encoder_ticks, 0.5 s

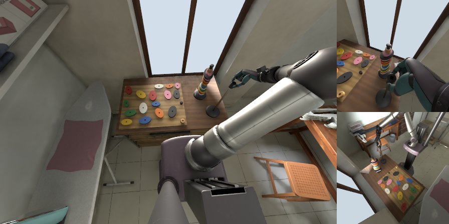R joints 63 34 12 90 44 59 -70, 456 -294 1174, 0 42 -91, 100 1 0, 14, tips 15 27 124, 15 68 125, 6 45 63, -10 43 56, -22 42 51. Torso joints 847. Base. Camera 5 148 1713, 46 -3 -89, -7 -100 0
2766,2440,2184,3075,2552,2715,1249,14,15,27,124,15,68,125,6,45,63,-10,43,56,-22,42,51,847,0,0,2048

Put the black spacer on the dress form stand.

2777,2542,2200,3103,2582,2621,1146,0,15,34,122,16,60,123,6,44,63,-10,42,56,-22,42,51,847,0,0,2048
